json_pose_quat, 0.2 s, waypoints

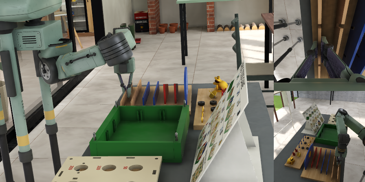R 455 164 46, 0 0 -100, 100 6 0, 5. Base. Camera 876 -1640 611, -20 94 -29, 98 18 -7
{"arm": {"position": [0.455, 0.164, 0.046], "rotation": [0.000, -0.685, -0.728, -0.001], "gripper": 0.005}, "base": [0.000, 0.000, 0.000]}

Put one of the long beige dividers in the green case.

{"arm": {"position": [0.455, 0.164, 0.064], "rotation": [0.000, -0.685, -0.729, -0.001], "gripper": 0.000}}
